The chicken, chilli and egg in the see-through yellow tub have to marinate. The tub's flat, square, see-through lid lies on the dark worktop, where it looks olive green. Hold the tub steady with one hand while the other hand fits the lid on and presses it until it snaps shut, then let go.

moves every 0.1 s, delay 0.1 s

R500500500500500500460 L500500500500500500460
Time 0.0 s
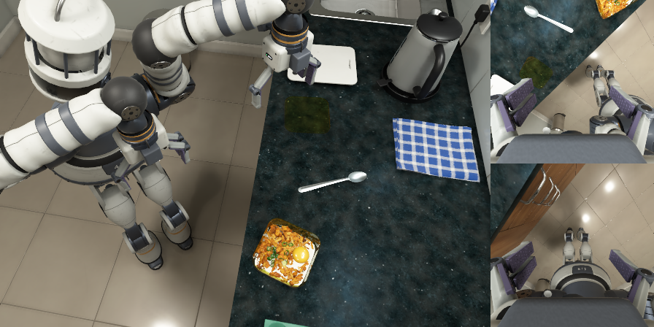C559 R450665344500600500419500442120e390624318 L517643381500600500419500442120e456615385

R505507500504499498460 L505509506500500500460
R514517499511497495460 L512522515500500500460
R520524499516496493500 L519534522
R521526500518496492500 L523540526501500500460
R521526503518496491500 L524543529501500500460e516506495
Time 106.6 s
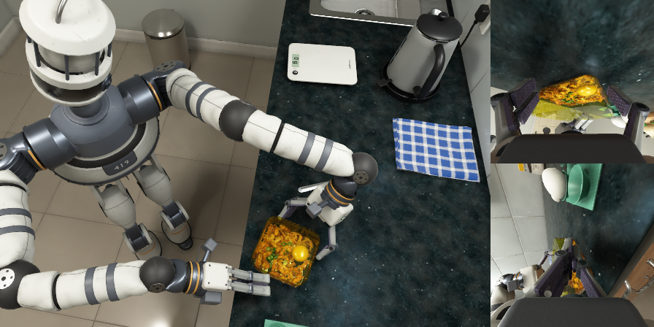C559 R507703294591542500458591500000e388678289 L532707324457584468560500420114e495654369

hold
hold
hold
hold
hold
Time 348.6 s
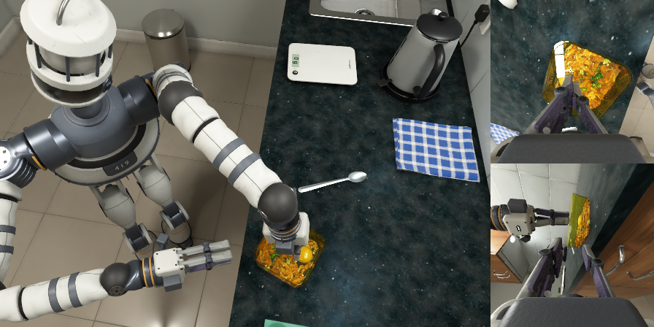C559 R486701310597505522498599489035e363703287 L525696312524597496404525516000e467635365

R504504499510506497500
hold
hold
hold
hold
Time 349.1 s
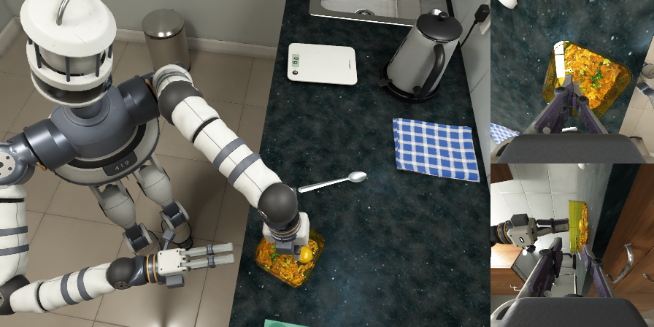C559 R487702310599500516500600500035e364713291 L525696312524597496404525516000e467635365

hold
R499502501
hold
hold
hold
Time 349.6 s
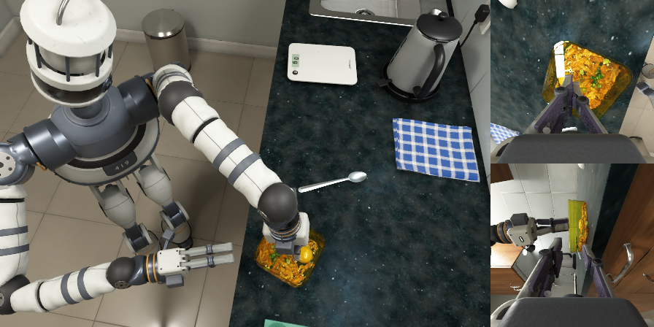C559 R487703310599500516500600500035e364714291 L525696312524597496404525516000e467635365

hold
hold
hold
hold
hold
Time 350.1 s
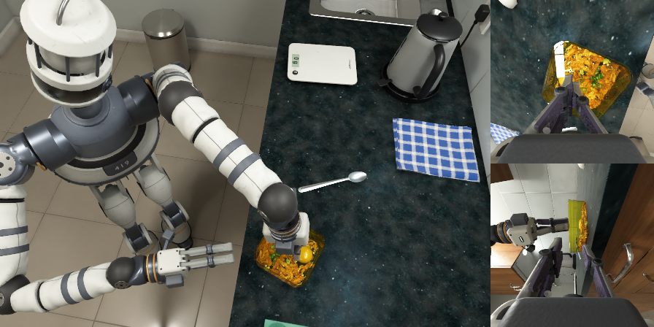C559 R487703310599500516500600500035e364713291 L525696312524597496404525516000e467635365

hold
hold
hold
hold
hold
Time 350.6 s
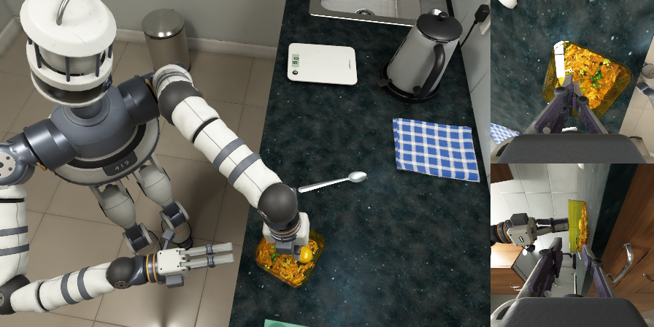C559 R487703310599500516500600500035e364713291 L525696312524597496404525516000e467635365

hold
hold
hold
hold
hold
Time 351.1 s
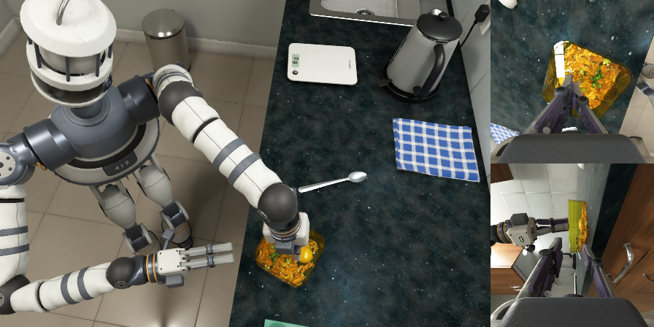C559 R487703310599500516500600500035e364713291 L525696312524597496404525516000e467635365

hold
hold
R500500500
hold
hold
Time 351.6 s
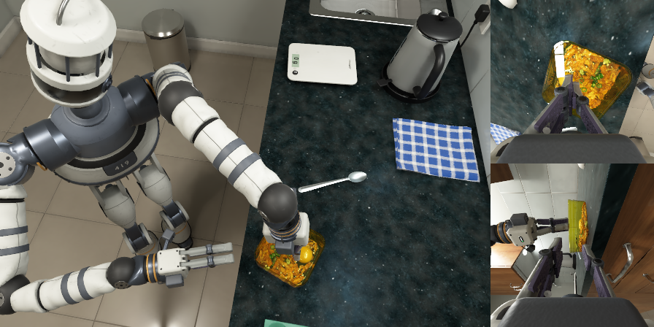C559 R487703310599500516500600500035e364714291 L525696312524597496404525516000e467635365

hold
hold
hold
hold
hold
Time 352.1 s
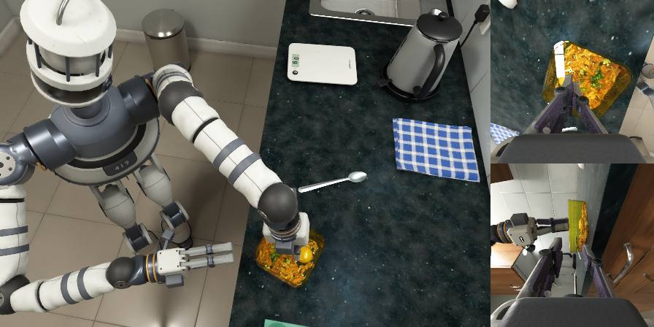C559 R487703310599500516500600500035e364714291 L525696312524597496404525516000e467635365

hold
hold
hold
hold
hold
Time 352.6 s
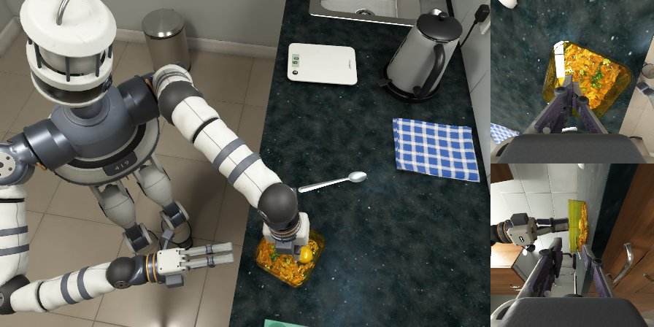C559 R487703310599500516500600500035e364714291 L525696312524597496404525516000e467635365

hold
hold
hold
hold
hold
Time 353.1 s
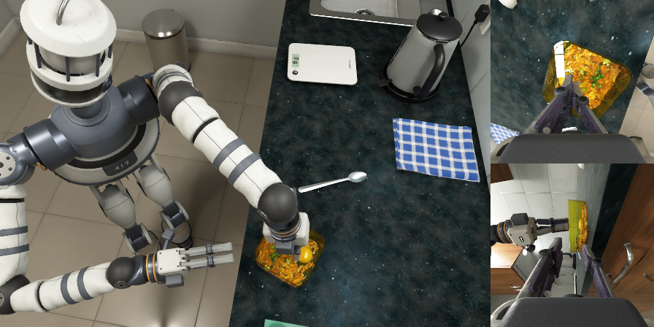C559 R487703310599500516500600500035e364714291 L525696312524597496404525516000e467635365

hold
hold
hold
hold
hold
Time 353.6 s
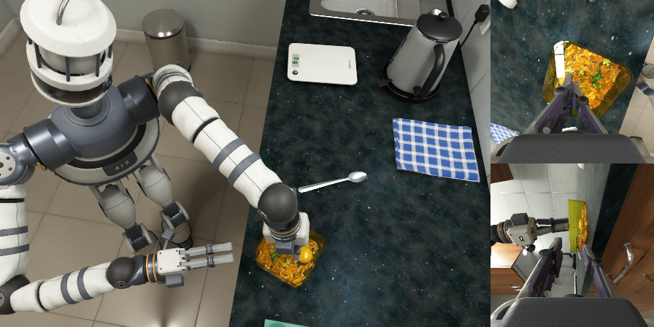C559 R487703310599500516500600500035e364714291 L525696312524597496404525516000e467635365

hold
hold
hold
hold
hold
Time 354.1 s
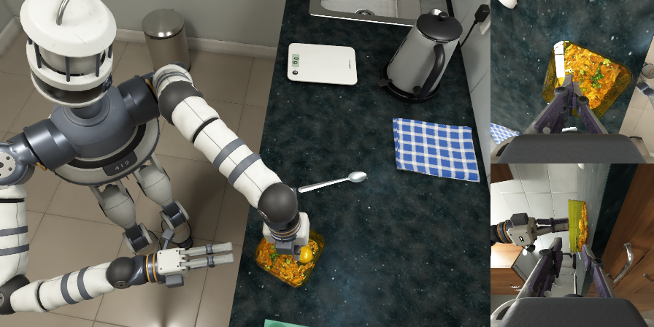C559 R487703310599500516500600500035e364714291 L525696312524597496404525516000e467635365

hold
hold
hold
hold
hold
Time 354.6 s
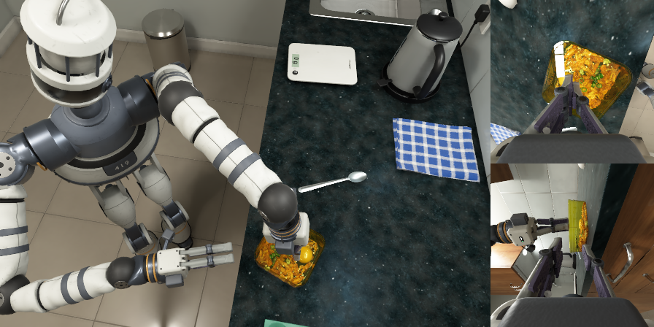C559 R487703310599500516500600500035e364714291 L525696312524597496404525516000e467635365

hold
hold
hold
hold
hold
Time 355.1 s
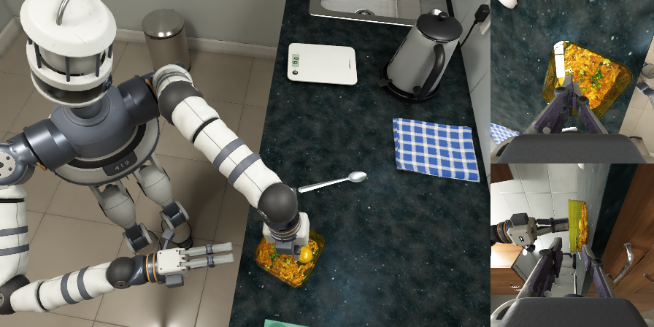C559 R487703310599500516500600500035e364714291 L525696312524597496404525516000e467635365

hold
hold
hold
hold
hold
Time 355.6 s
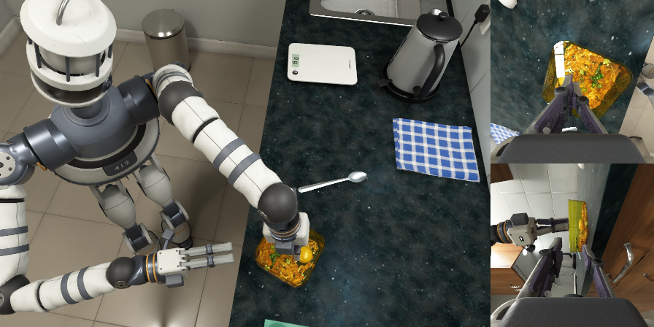C559 R487703310599500516500600500035e364714291 L525696312524597496404525516000e467635365

hold
hold
hold
hold
hold
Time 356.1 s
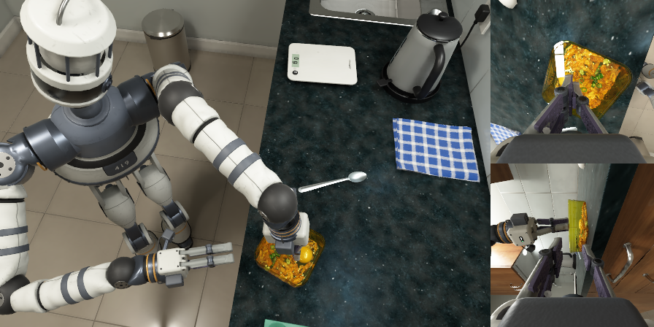C559 R487703310599500516500600500035e364714291 L525696312524597496404525516000e467635365

hold
hold
hold
hold
hold
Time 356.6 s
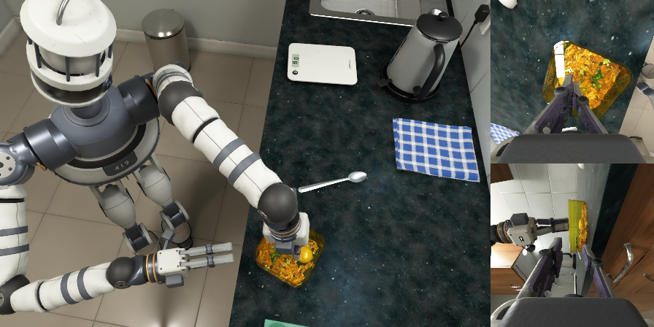C559 R487703310599500516500600500035e364714291 L525696312524597496404525516000e467635365

hold
hold
hold
hold
hold
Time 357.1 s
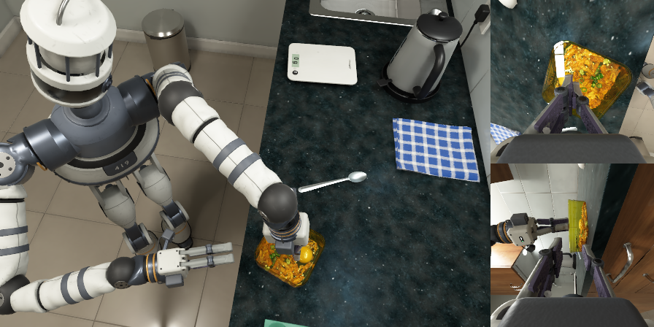C559 R487703310599500516500600500035e364714291 L525696312524597496404525516000e467635365

hold
hold
hold
hold
hold
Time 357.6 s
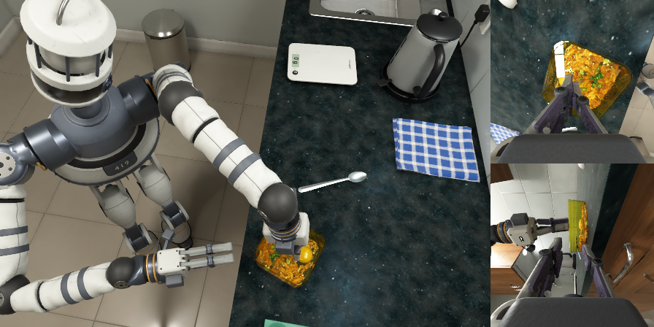C559 R487703310599500516500600500035e364714291 L525696312524597496404525516000e467635365

hold
hold
hold
hold
hold
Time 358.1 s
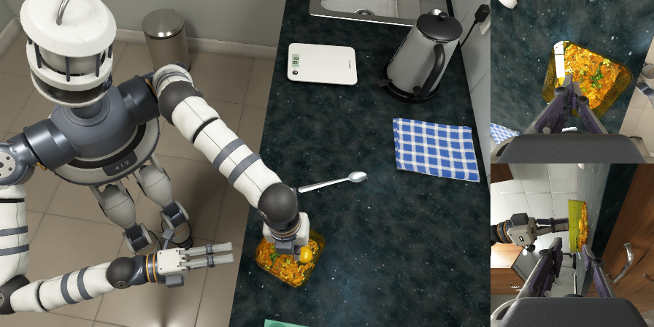C559 R487703310599500516500600500035e364714291 L525696312524597496404525516000e467635365

hold
hold
hold
hold
hold
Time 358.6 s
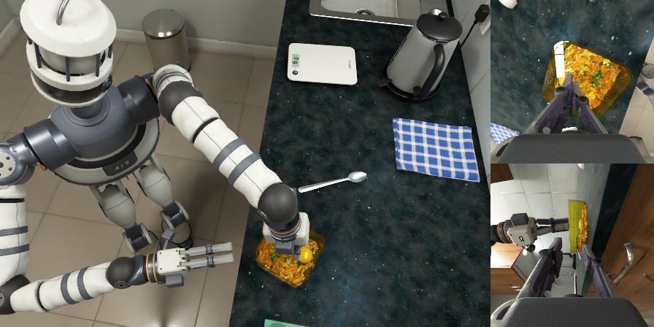C559 R487703310599500516500600500035e364714291 L525696312524597496404525516000e467635365

hold
hold
hold
hold
hold
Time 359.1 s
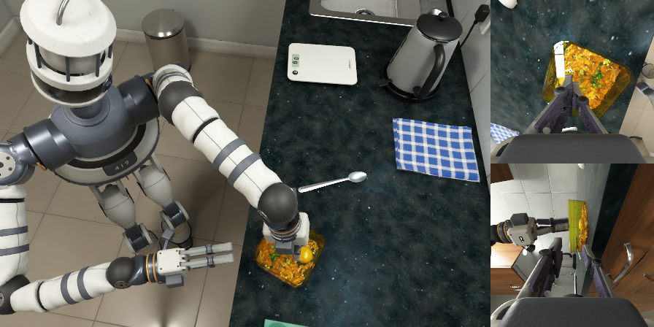C559 R487703310599500516500600500035e364714291 L525696312524597496404525516000e467635365

hold
hold
hold
hold
hold
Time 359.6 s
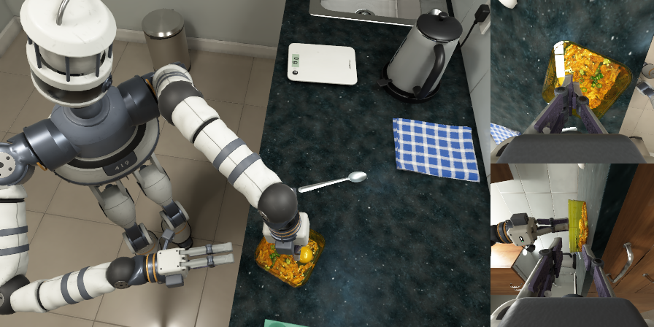C559 R487703310599500516500600500035e364714291 L525696312524597496404525516000e467635365

hold
hold
hold
hold
hold
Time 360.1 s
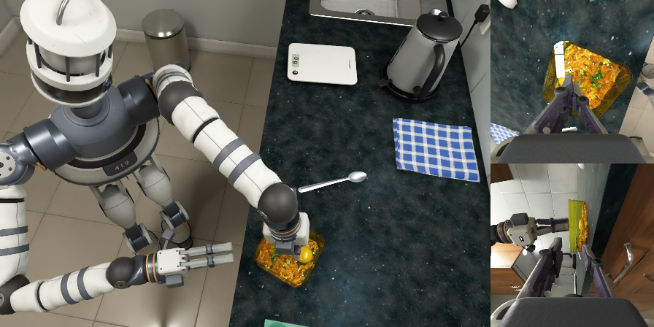C559 R487703310599500516500600500035e364714291 L525696312524597496404525516000e467635365

hold
hold
hold
hold
hold
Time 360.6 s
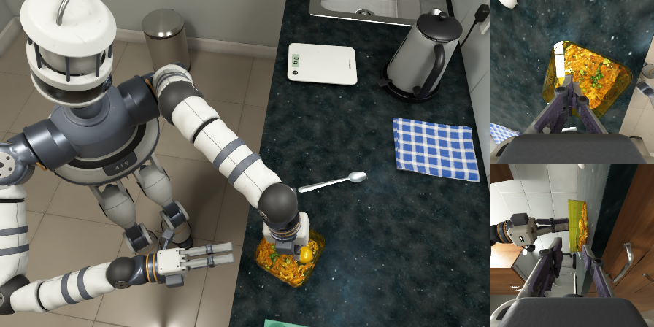C559 R487703310599500516500600500035e364714291 L525696312524597496404525516000e467635365

hold
hold
hold
hold
hold
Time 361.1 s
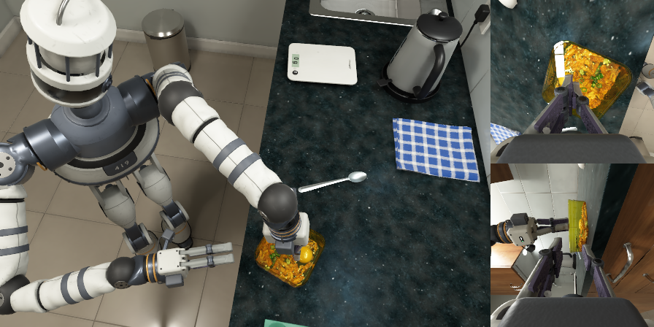C559 R487703310599500516500600500035e364714291 L525696312524597496404525516000e467635365

hold
L500503500
L499502501
L497502502
L494502503
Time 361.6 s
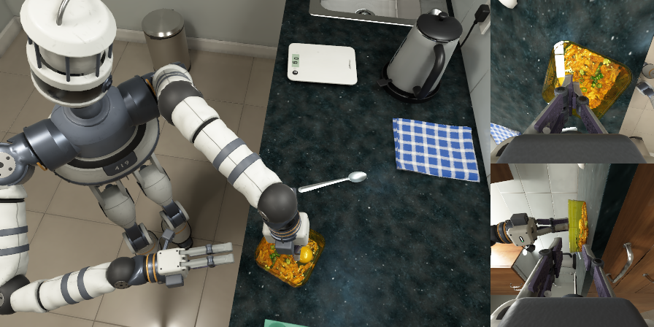C559 R487703310599500516500600500035e364714291 L525696313524597496404525516000e466634365

L492502504
L492503505
L493503505
L494503504
R500501500 L495503503
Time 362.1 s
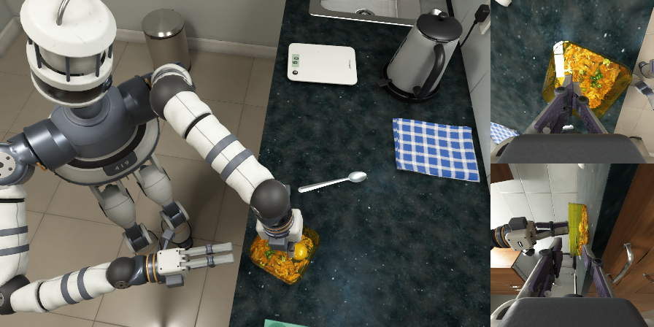C559 R487703310599500516500600500035e364713291 L522696315525597496404525516000e462631366

hold
hold
hold
hold
hold
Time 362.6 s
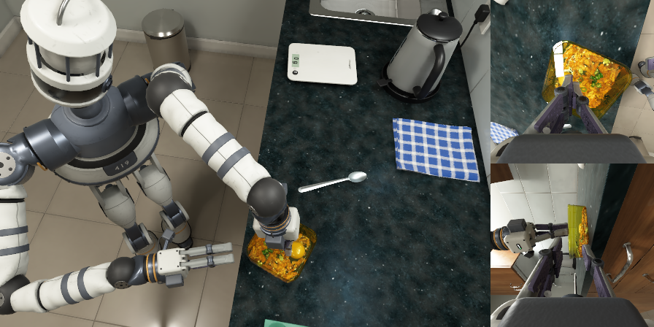C559 R487703310599500516500600500035e364714291 L521696315525597496404525516000e461631367

hold
hold
hold
hold
hold
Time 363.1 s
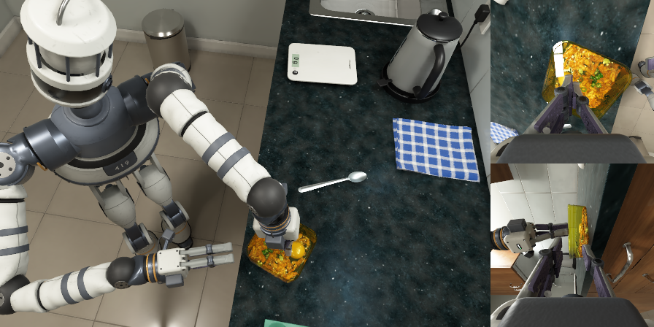C559 R487703310599500516500600500035e364714291 L521696315525597496404525516000e461631367

hold
hold
hold
hold
hold
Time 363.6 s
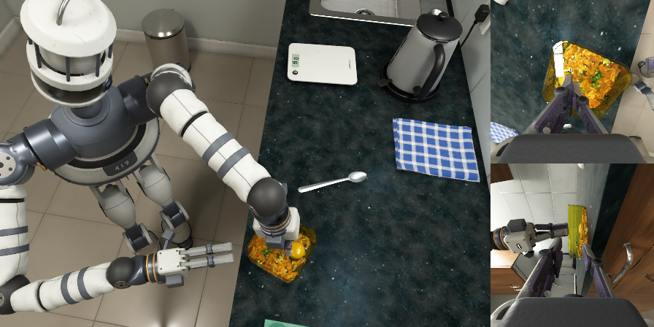C559 R487703310599500516500600500035e364714291 L521696315525597496404525516000e461631367

hold
hold
hold
hold
hold
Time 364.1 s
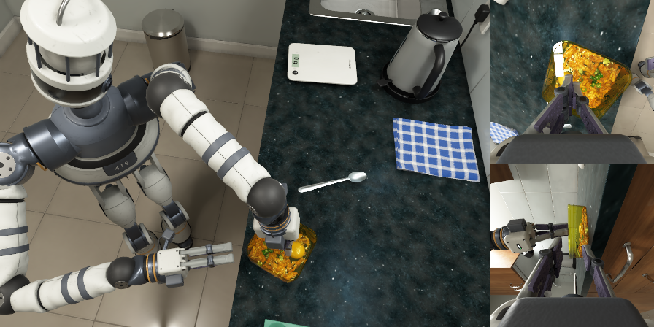C559 R487703310599500516500600500035e364714291 L521696315525597496404525516000e461631367

hold
hold
hold
hold
hold
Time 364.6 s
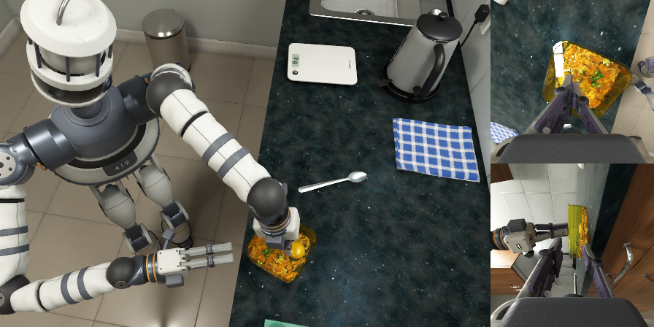C559 R487703310599500516500600500035e364714291 L521696315525597496404525516000e461631367

hold
hold
hold
hold
hold
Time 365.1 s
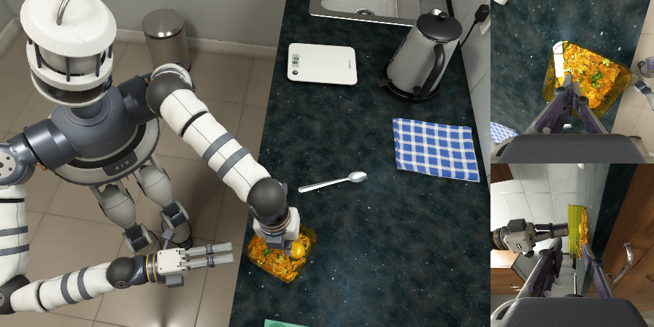C559 R487703310599500516500600500035e364714291 L521696315525597496404525516000e461631367

hold
hold
hold
hold
hold
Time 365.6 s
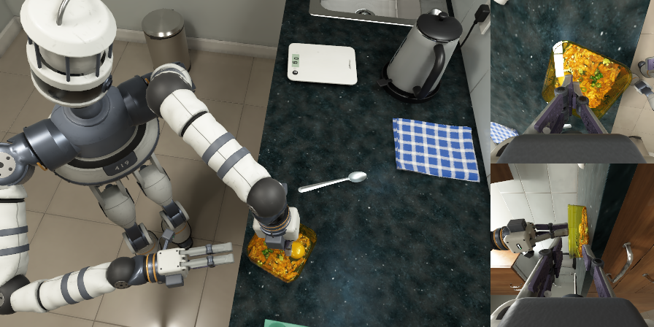C559 R487703310599500516500600500035e364714291 L521696315525597496404525516000e461631367

hold
hold
hold
hold
hold
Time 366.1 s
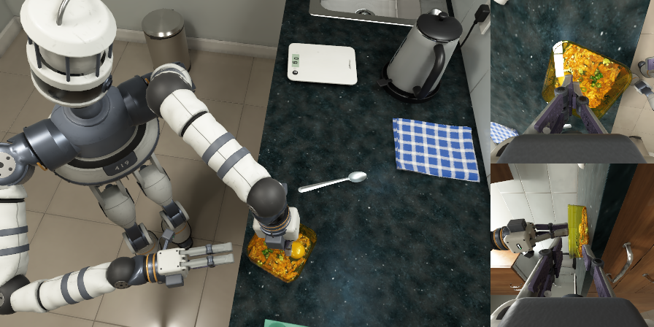C559 R487703310599500516500600500035e364714291 L521696315525597496404525516000e461631367

hold
hold
hold
hold
hold
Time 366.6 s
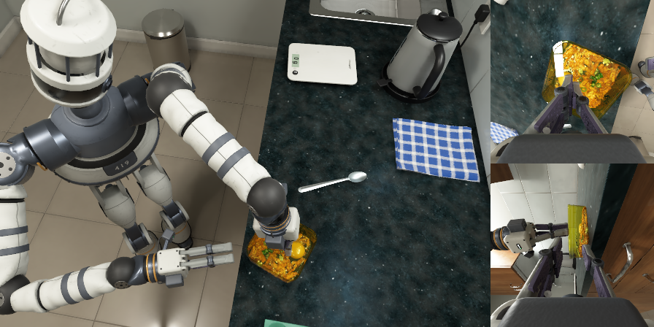C559 R487703310599500516500600500035e364714291 L521696315525597496404525516000e461631367

hold
hold
hold
hold
hold
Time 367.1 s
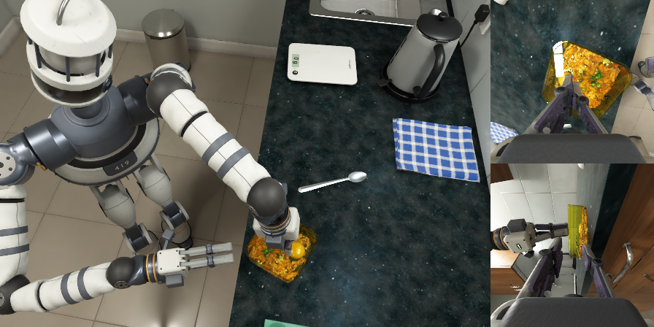C559 R487703310599500516500600500035e364714291 L521696315525597496404525516000e461631367

hold
hold
hold
hold
hold
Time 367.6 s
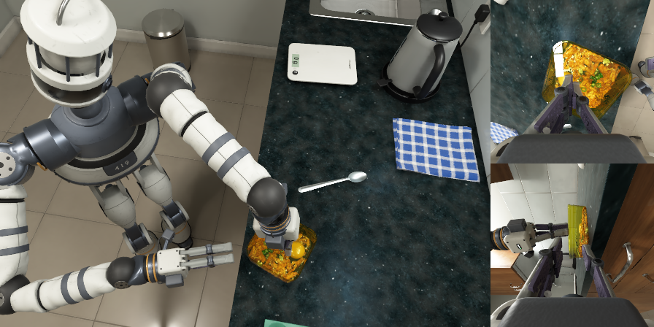C559 R487703310599500516500600500035e364714291 L521696315525597496404525516000e461631367

hold
hold
hold
hold
hold
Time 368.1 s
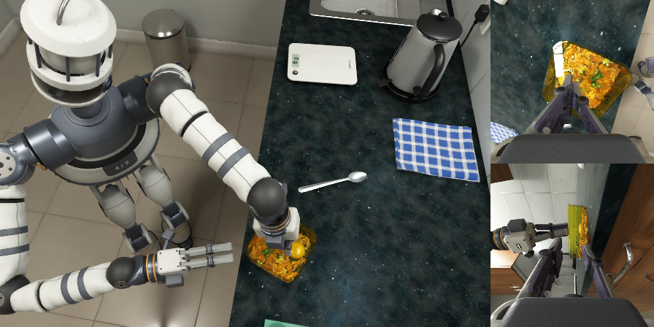C559 R487703310599500516500600500035e364714291 L521696315525597496404525516000e461631367

hold
hold
hold
hold
hold
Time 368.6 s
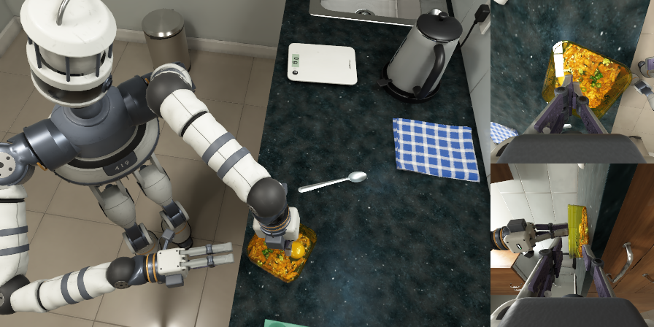C559 R487703310599500516500600500035e364714291 L521696315525597496404525516000e461631367

hold
hold
hold
hold
hold
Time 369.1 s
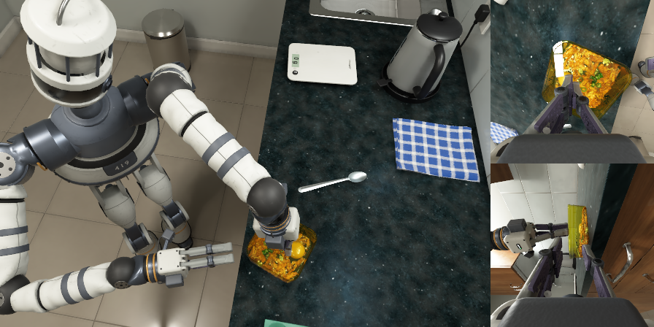C559 R487703310599500516500600500035e364714291 L521696315525597496404525516000e461631367

hold
hold
hold
hold
hold
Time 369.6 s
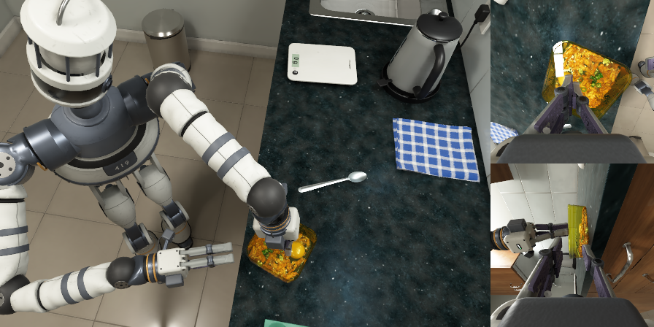C559 R487703310599500516500600500035e364714291 L521696315525597496404525516000e461631367

hold
R511499517e515517511
R522498533e530529521
R529497539499500500500e539530527
R529498534
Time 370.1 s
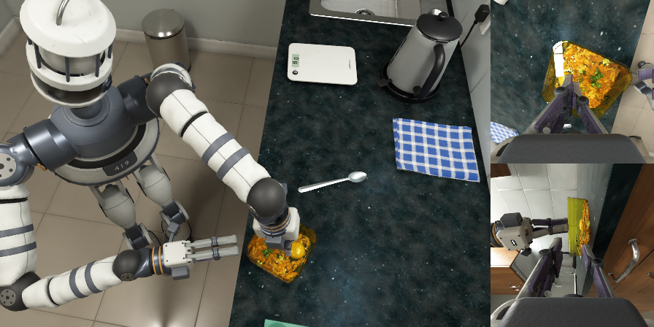C559 R492702318599500516500600500035e374722298 L521696315525597496404525516000e461631367

R522499521
R514500507
R509500498
R509500496
R510500494
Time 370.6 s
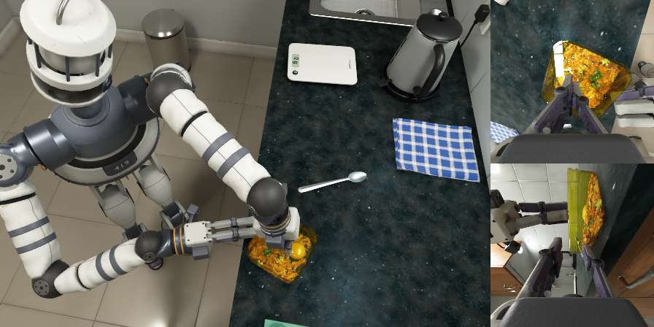C559 R501702325599500516500600500035e382723302 L521695315525597496405525516000e461631367

R511500493
R509500493
R508500495
R506500496
hold
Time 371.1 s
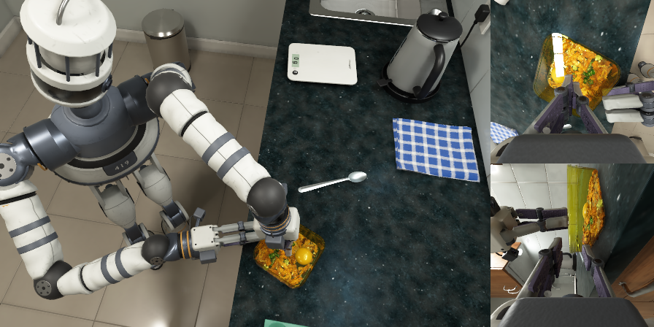C559 R505702323599500517500600500035e385720301 L521696315525597496404525516000e461631367

R498500500
R495500502
R495500502
hold
hold
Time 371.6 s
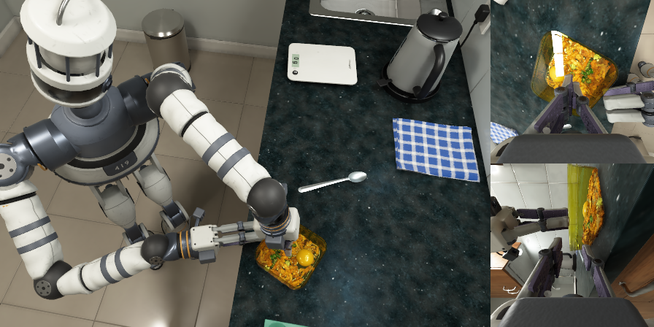C559 R504702323599500516500600499035e383721301 L521696315525597496404525516000e461631367

hold
hold
hold
hold
hold
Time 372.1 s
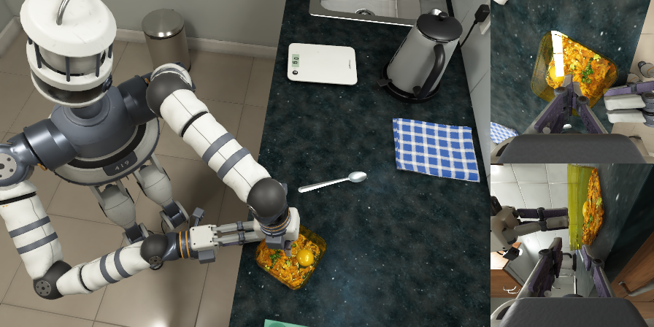C559 R504702323599500516500600499035e383721301 L521696315525597496404525516000e461631367

hold
hold
hold
hold
hold
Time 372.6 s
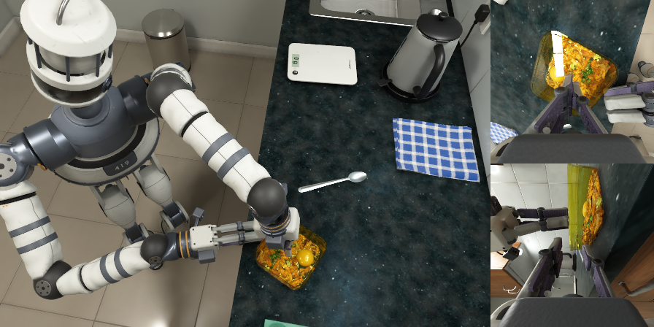C559 R504702323599500516500600499035e383721301 L521696315525597496404525516000e461631367

hold
hold
hold
hold
hold
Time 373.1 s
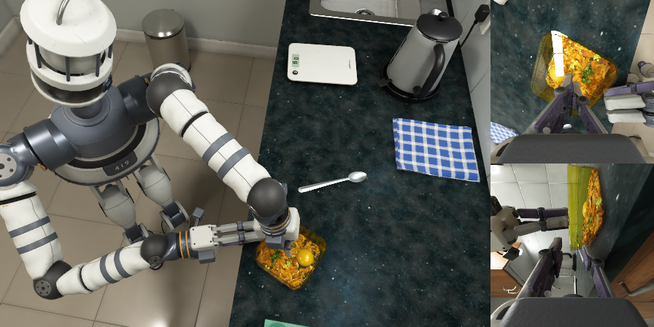C559 R504702323599500516500600499035e383721301 L521696315525597496404525516000e461631367

hold
hold
hold
hold
hold
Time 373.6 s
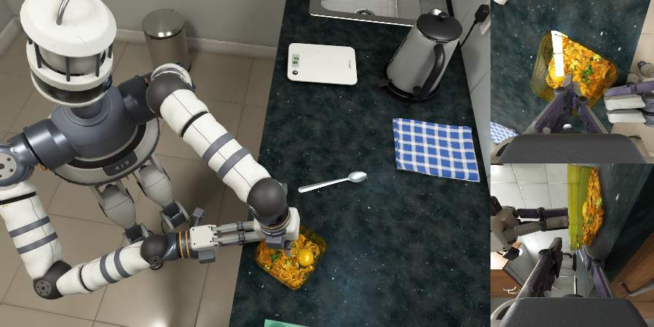C559 R504702323599500516500600499035e383721301 L521696315525597496404525516000e461631367

hold
hold
hold
hold
hold
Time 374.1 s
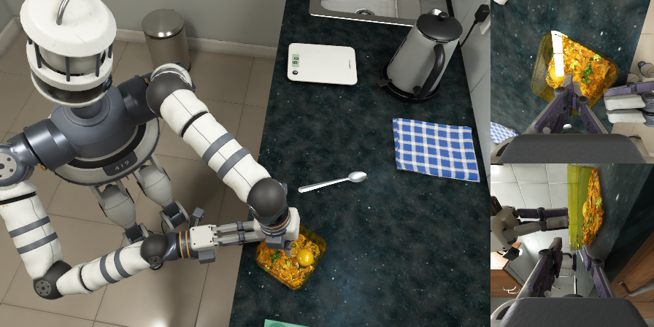C559 R504702323599500516500600499035e383721301 L521696315525597496404525516000e461631367

hold
hold
hold
hold
hold
